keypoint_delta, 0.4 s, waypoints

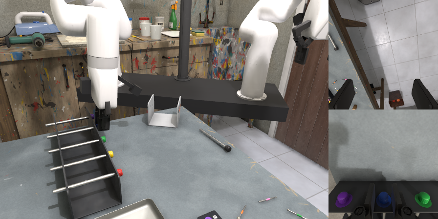R -168 316 595, -10 99 -5, 45 0 -89, 28. L 385 142 606, 0 100 0, 98 0 20, 89. Camera 389, 0 43 90, 100 -1 0

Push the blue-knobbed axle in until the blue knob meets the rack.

R545434521477501557532501448 L500500500
